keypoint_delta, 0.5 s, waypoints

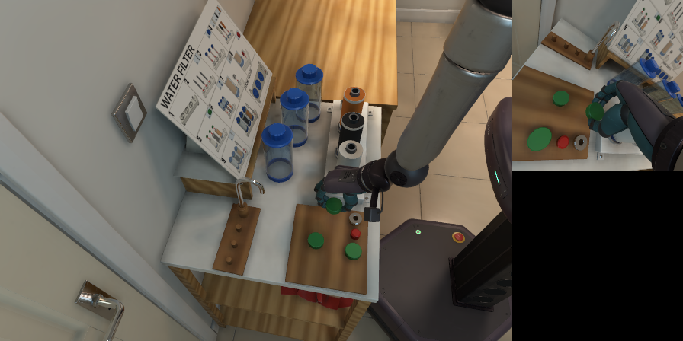R 120 777 424, 0 100 0, -89 0 46, 31, tips 15 26 124, 24 72 125, 5 72 125, -10 41 56, -22 42 51. Base. Camera 868, -8 82 57, 100 9 0

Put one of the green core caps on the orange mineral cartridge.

R499385541481500509508498496t501519495i498490498m500490497r500502499l500500500 B500500500
